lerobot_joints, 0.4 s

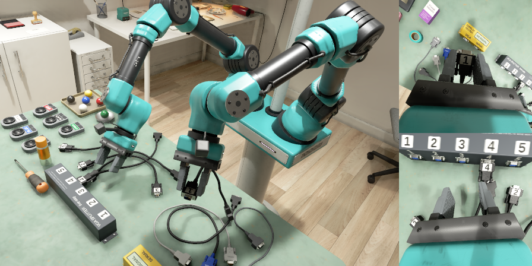R joints -10 54 82 107 -11 50, 772 -36 81, 67 20 -72, 34 -94 6, 47. L joints 2 34 77 129 -46 56, 743 320 271, 47 31 -83, 55 -84 0, 33. Camera 1075 669 765, -56 -58 -59, -76 64 10
{"right_j1.pos": -10.0, "right_j2.pos": 53.6, "right_j3.pos": 82.3, "right_j4.pos": 106.8, "right_j5.pos": -10.6, "right_j6.pos": 50.0, "right_grip.pos": 50, "left_j1.pos": 1.7, "left_j2.pos": 33.5, "left_j3.pos": 77.4, "left_j4.pos": 128.7, "left_j5.pos": -46.1, "left_j6.pos": 55.5, "left_grip.pos": 35}

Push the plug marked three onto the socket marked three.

{"right_j1.pos": -13.3, "right_j2.pos": 51.0, "right_j3.pos": 90.9, "right_j4.pos": 84.8, "right_j5.pos": -1.7, "right_j6.pos": 63.7, "right_grip.pos": 50, "left_j1.pos": 1.7, "left_j2.pos": 33.5, "left_j3.pos": 77.4, "left_j4.pos": 128.7, "left_j5.pos": -46.2, "left_j6.pos": 55.4, "left_grip.pos": 0}
